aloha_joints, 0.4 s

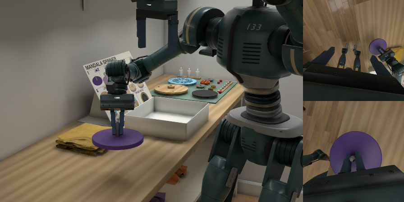R joints 30 50 -34 113 -115 79 -14, 457 -204 160, 27 37 -89, 82 -58 0, 14. L joints 128 9 -110 62 -51 97 -132, 508 50 477, 0 0 -100, 0 -100 0, 110. Torso joints 446. Base. Camera 1262 945 668, -61 -74 -28, -77 64 0
[2.234, 0.165, -1.924, 1.083, -0.897, 1.698, -2.300, 1.00, 0.518, 0.869, -0.588, 1.974, -2.003, 1.371, -0.242, 0.13, 0.446, 0.000, 0.000, 0.000]

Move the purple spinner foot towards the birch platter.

[2.238, 0.172, -1.924, 1.096, -0.896, 1.694, -2.293, 1.00, 0.519, 0.879, -0.577, 1.990, -1.993, 1.375, -0.235, 0.00, 0.446, -0.004, -0.003, -0.003]
